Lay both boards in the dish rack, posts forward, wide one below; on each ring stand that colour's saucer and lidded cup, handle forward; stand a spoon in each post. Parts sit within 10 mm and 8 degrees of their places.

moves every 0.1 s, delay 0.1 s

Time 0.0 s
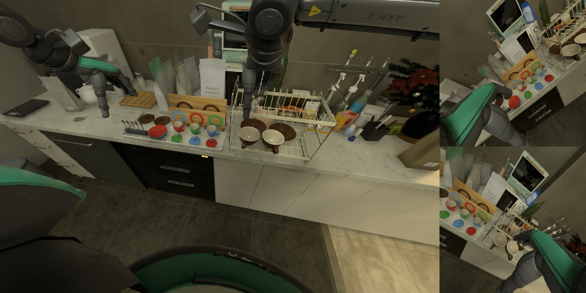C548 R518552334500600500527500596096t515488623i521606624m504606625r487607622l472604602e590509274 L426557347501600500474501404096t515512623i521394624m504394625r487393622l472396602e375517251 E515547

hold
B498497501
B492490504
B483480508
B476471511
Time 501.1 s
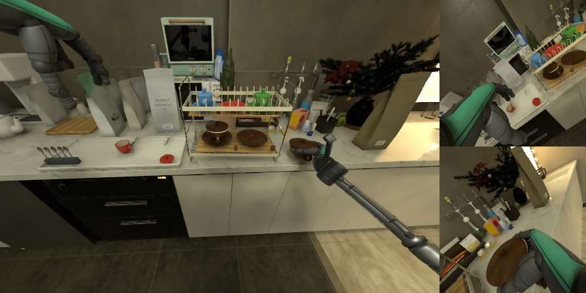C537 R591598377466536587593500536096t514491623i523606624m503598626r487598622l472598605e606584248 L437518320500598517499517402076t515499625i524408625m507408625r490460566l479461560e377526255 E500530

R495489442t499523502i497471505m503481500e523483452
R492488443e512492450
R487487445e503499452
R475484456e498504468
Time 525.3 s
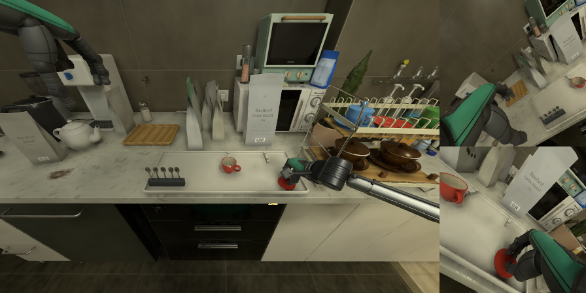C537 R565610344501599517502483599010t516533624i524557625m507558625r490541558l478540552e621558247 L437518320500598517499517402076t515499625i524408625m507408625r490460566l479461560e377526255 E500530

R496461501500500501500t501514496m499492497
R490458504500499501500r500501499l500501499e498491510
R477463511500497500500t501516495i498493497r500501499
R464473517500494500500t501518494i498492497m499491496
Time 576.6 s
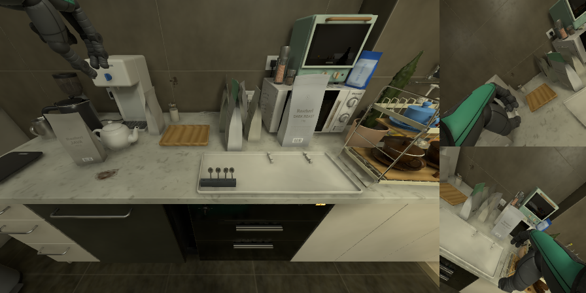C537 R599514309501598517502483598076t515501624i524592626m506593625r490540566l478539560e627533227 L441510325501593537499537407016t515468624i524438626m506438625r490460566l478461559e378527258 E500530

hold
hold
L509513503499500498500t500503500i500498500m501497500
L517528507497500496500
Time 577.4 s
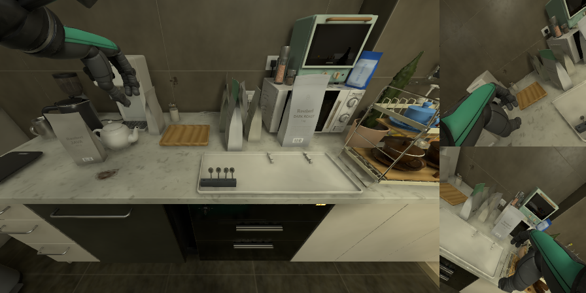C537 R599514309501598517502483598076t515501624i524592626m506593625r490540566l478539560e627533227 L452527330508594532501532405021t515471624i524435625m506435625r490460566l478461559e379531260 E500530

L530550512495501493500e505513511
L530549512496501493500
L529549513496501493500
L530550512495501493500
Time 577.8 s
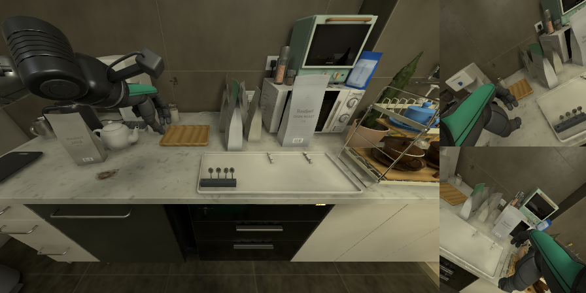C537 R599514309501598517502483598076t515501624i524592626m506593625r490540566l478539560e627533227 L464547335518595525503525403021t515471624i524435626m506435625r490460566l478461559e382536265 E500530

L530550513495501493500
L530549513496500493500
L529549513496500493500e514520515
L528547512496501493500e514519513
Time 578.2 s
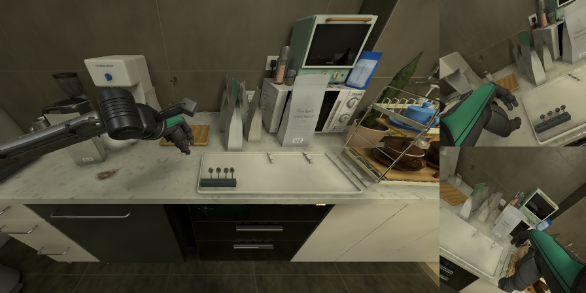C537 R599514309501598517502483598076t515501624i524592626m506593625r490540566l478539560e627533227 L477567340527595519504518402021t515471624i524435626m506435625r490460566l478461559e387545272 E500530

L523539510496501494500
L517528507497500496500
L509514503
L503505501500500499500
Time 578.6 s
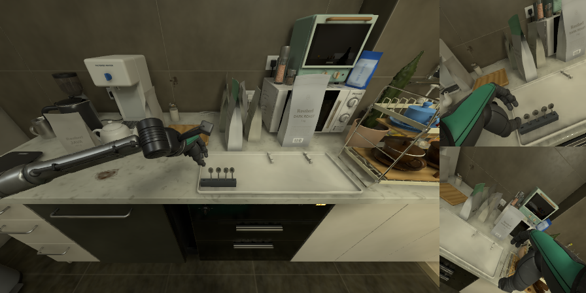C537 R599514309501598517502483598076t515501624i524592626m506593625r490540566l478539560e627533227 L486581343533593513504513401021t515471624i524435626m506435625r490460566l478461559e392552277 E500530

hold
hold
hold
hold
L503509502
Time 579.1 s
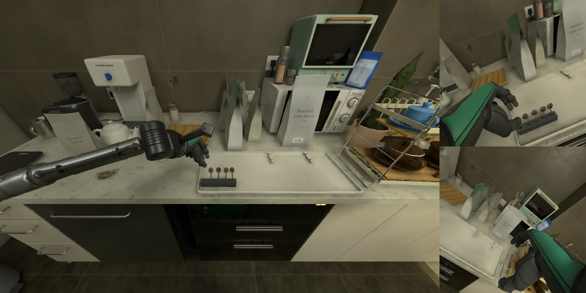C537 R599514309501598517502483598076t515501624i524592626m506593625r490540566l478539560e627533227 L486582343534593513504513401021t515471624i524435626m506435625r490460566l478461559e393552277 E500530

L506519503499500500500
L509526504
L509525504
L507521504
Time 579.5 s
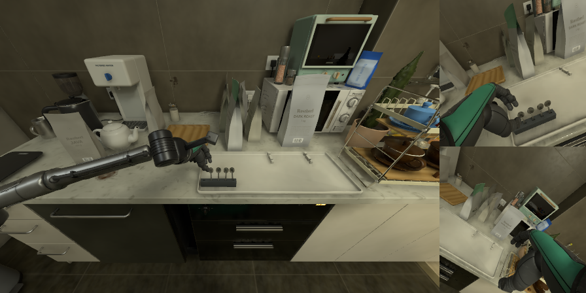C537 R599514309501598517502483598076t515501624i524592626m506593625r490540566l478539560e627533227 L489589344534593513504512401021t515471624i524435626m506435625r490460566l478461559e395555278 E500530

L506515502
L503508501
hold
hold
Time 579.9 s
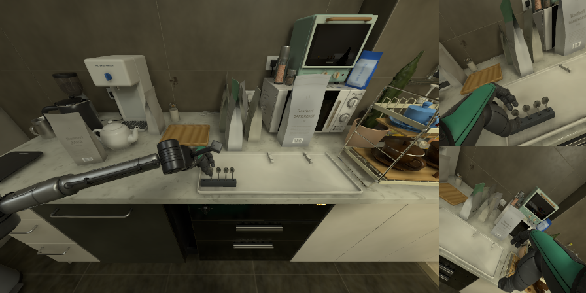C537 R599514309501598517502483598076t515501624i524592626m506593625r490540566l478539560e627533227 L490595345534593513504512401021t515471624i524435626m506435625r490460566l478461559e397559279 E500530

hold
Lt500497500i500503500m500502500
Lt500495500i500505500m500505500
Lt500495500i500506500
Lt500496500i500506500m500505500
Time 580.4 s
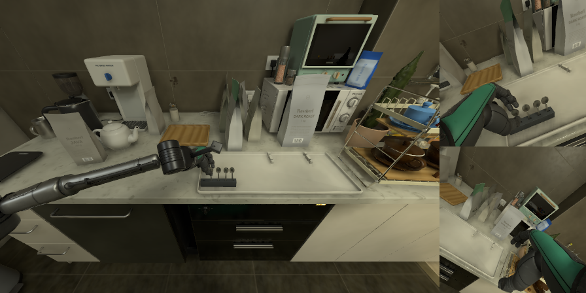C537 R599514309501598517502483598076t515501624i524592626m506593625r490540566l478539560e627533227 L491595345534593513504512401015t515468624i524439626m506439625r490460566l478461559e397559279 E500530

Lt500496500i500506500m500505500
Lt500496500i500506500m500505500
Lt500496500i500506500m500505500
Lt500496500m500505500
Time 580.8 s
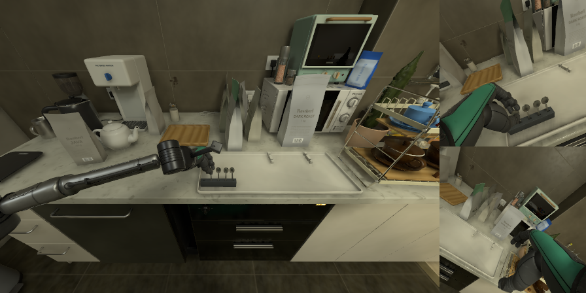C537 R599514309501598517502483598076t515501624i524592626m506593625r490540566l478539560e627533227 L491595345534593513504512401003t515463624i524446626m506445625r490460566l478461559e397559279 E500530

Lt500496500m500504500
Lt500494498i499505498m500502498
Lt501488495i498507497m500504497r500500497l501500498
Lt502483493i497509496m499507496
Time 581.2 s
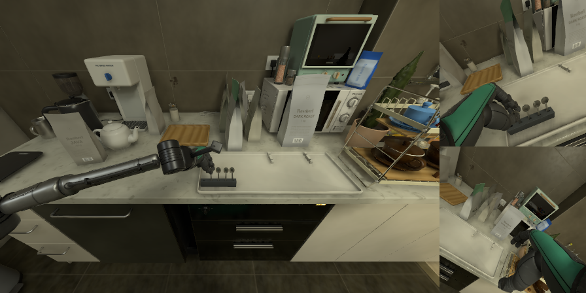C537 R599514309501598517502483598076t515501624i524592626m506593625r490540566l478539560e627533227 L490595345534593513504512401000t515462625i524449626m506447625r490460566l479461559e397559279 E500530

Lm499507496r500500497l501500497
Li497509497m499508496r500500497
Lr500500497l500500498
Li498510496r500500497l500500498
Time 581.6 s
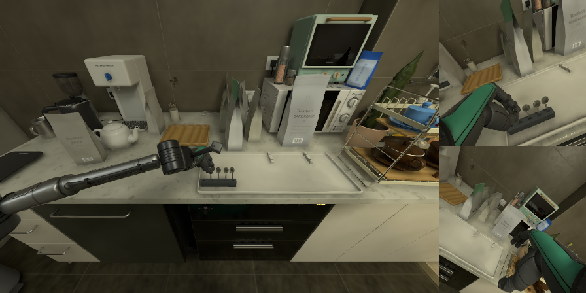C537 R599514309501598517502483598076t515501624i524592626m506593625r490540566l478539560e627533227 L490595345534593513504512401000t515460624i523449626m505448625r490460561l479461556e397559279 E500530

L500493500e499494501
L500483500i498509496r500499497l500499498e499489503
L499471500
L499463500
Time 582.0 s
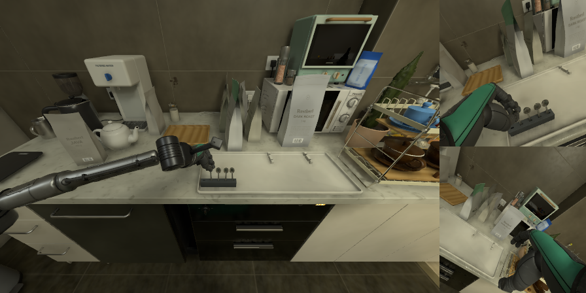C537 R599514309501598517502483598076t515501624i524592626m506593625r490540566l478539560e627533227 L491591345534593513504512401000t515460624i524450625m505448625r490459558l479460553e397557279 E500530

L498454500i497508497r500499498l500499498
L497447499500500501500
L490444495501500502500e497475502
L481445491503500504500i497509496r499499499l500499499e490473495
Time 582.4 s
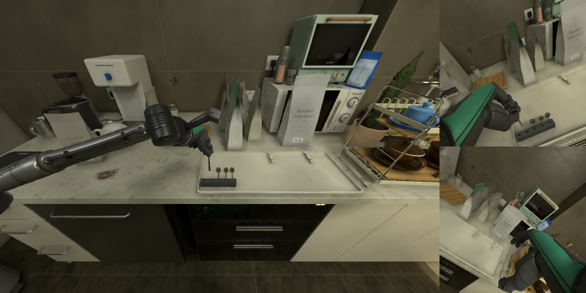C537 R599514309501598517502483598076t515501624i524592626m506593625r490540566l478539560e627533227 L489572345533593513504512401000t515460624i524450626m505448625r490458556l478459551e397550281 E500530

L472449487504499506500
L466452485505499507500
L464455483505499508500
L464455483506499508500
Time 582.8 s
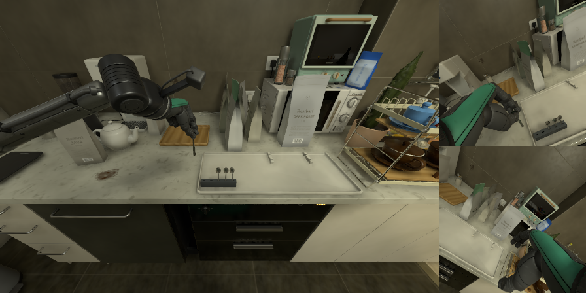C537 R599514309501598517502483598076t515501624i524592626m506593625r490540566l478539560e627533227 L478552340526595519504519402000t515460624i524450625m505448625r490458556l478458551e392541278 E500530

L464455484506499508500
L464455484505500508500
L464454484505500508500
L464454484505499508500e487484480
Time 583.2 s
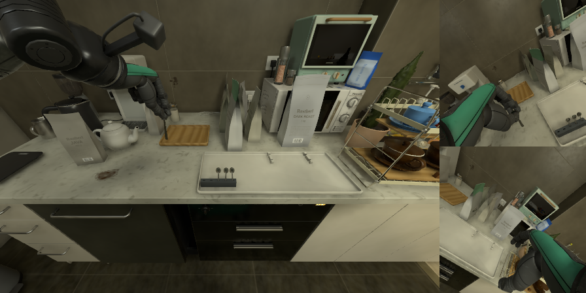C537 R599514309501599517502483598076t515501624i524592626m506593625r490540566l478539560e627534227 L463534333515595527502527404000t515460624i524450625m505448625r490458556l478458551e385534270 E500530

L464455484506499508500e489484480
L465456484506499508500
L469461485505499507500
L475469488503499506500
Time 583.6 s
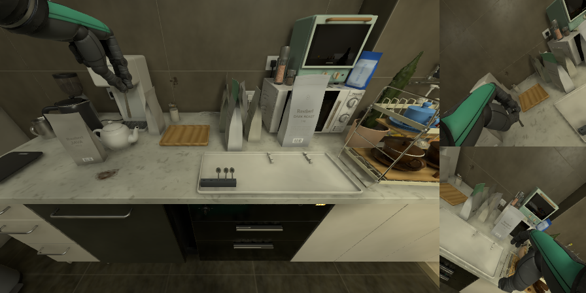C537 R599514309501598517502483598076t515501624i524592626m506593625r490540566l478539560e627533227 L448516327505593535500535406000t515460624i524450625m505448625r490458556l478458551e380528262 E500530

L484480493502500504500
L493491498
hold
hold
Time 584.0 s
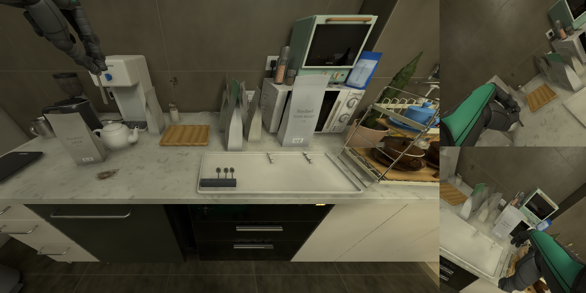C537 R599514309501598517502483598076t515501624i524592626m506593625r490540566l478539560e627534227 L442509325501593538498538407000t515460624i524450625m505448625r490458556l478458551e379527259 E500530

hold
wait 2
R488510505500500502500t500505500i500496500m500495500
R475521511500500503500t500511500i500490500m500489500
R464531515499500504500t500512500i500489500m500488500
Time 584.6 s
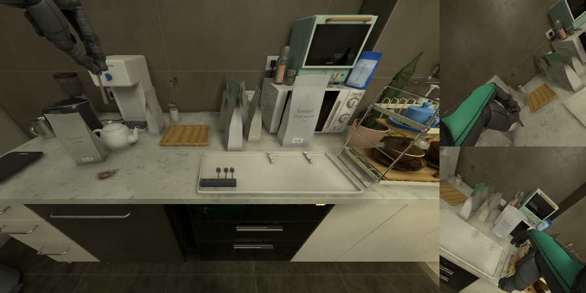C537 R598515309500598517502483598074t515502624i524591626m506591625r490540566l478539560e627534227 L443509325501593538499538407000t515460624i524450625m505448625r490458556l478458551e379527259 E500530

R459533517499500505500t500511500i500489500m500488500
R456536519499499506500t500510500i500488500m500488500
R456537519500499506500t500509500i500488500m500488500
R456537518500500506500t500509500i500489500
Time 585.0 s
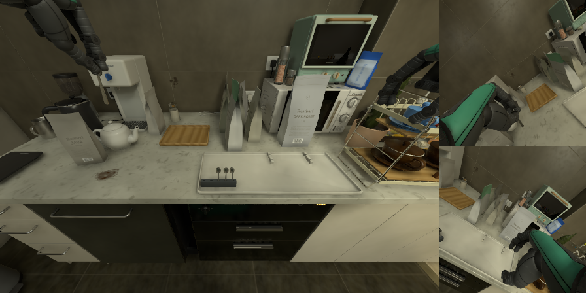C537 R582528316494598516502484599044t515516625i524576626m506575626r490540566l478539560e627534229 L443509325501593538499538407000t515460624i524450625m505448625r490458556l478458551e379527259 E500530

R456536518500500506500t500509500m500494500
R456536519500500506500t500503499i500496499m500496499
R456537519500500505500t501516495i499490497m500489496r500501498l501500498
R456537519500500505500t499502500i500499500m500499500r499500500l501500500
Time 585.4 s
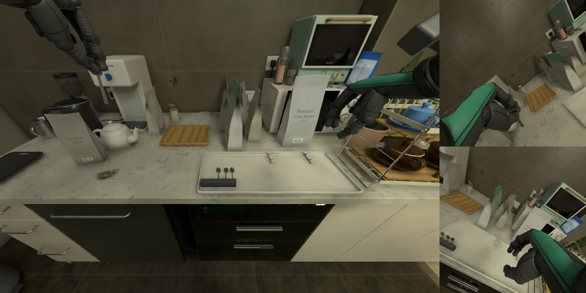C537 R562545324485598516503485599023t516527624i524564625m506565625r490540566l478539560e625532238 L443509325501593538499538407000t515460624i524450625m505448625r490458556l478458551e379527259 E500530

R457537519500500506500t500509498i500496499m500497499r500500499l500500499e491493529
R457536518500500506500t499494502i501505501m500505502r500500501l500500501e489494533
R457536518500500506500t500496501m500503501r500500501e487494534
R456537519500500506500i500504501
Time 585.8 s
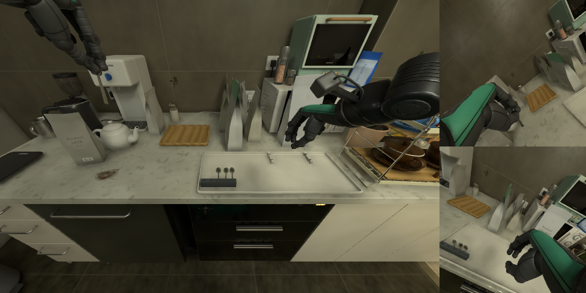C537 R546558331478596515504486599013t515534623i524561624m506562624r490540565l479539559e623530247 L443509325500593538499538407000t515460624i524450625m505448625r490458556l478458551e379527259 E500530

R456536520500500505500
R457536519500500505500
R459535518501500505500
R466529515501500505500
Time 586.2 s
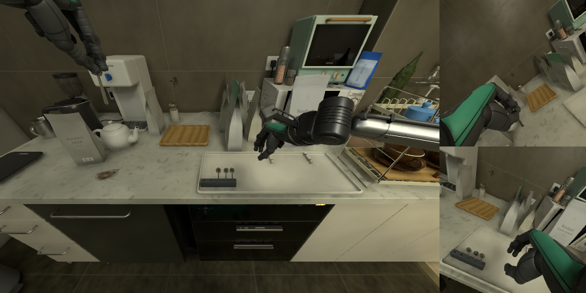C537 R528573338471595514504487599021t515529624i524565625m506565625r490540566l479539560e615530263 L443509325500593538499538407000t515460624i524450625m505448625r490458556l478458551e379527259 E500530

R475521512 L500499499
R487510507500500502500e490502512
Re496498504
hold
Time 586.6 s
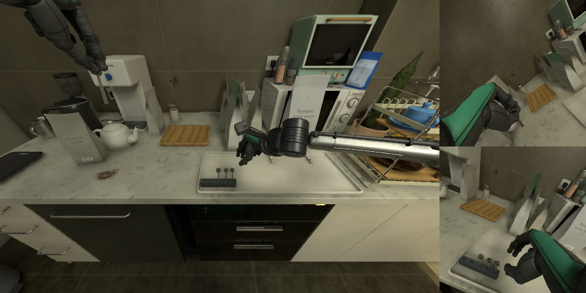C537 R517582343467593513505487599021t515529624i524565625m506565625r490540566l479539560e608533273 L442509325501593538499538407000t515460624i524450625m505448625r490458556l478458551e379526259 E500530

hold
hold
hold
Lt502484494i497510496m501506497r500499500
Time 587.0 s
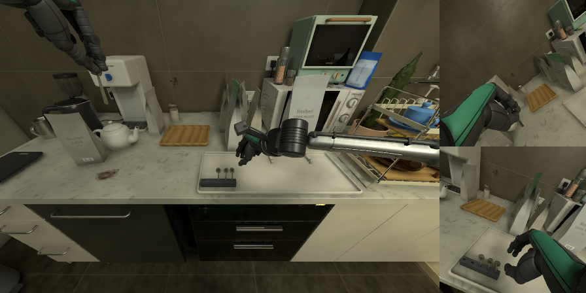C537 R517582343466593514505487599021t515529624i524565625m506565625r490540566l479539560e608532273 L443509325501593538499538407000t515460624i524450625m505448625r490458556l478458551e379527259 E500530

hold
R497505500500500498500
R491515502499501495500
R486524503498501493500
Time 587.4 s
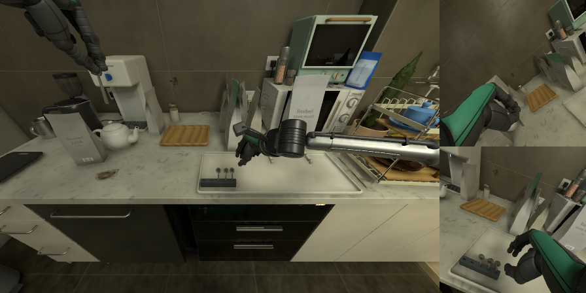C537 R516585343469594513505488599021t515529624i524565625m506565625r490540566l479539560e606533275 L442509325501593538499538407000t515460624i524450626m507447625r490457556l478458551e379527259 E500530

R485527503498501493500
R488524503499501495500
R492520502
R496513502e495503505
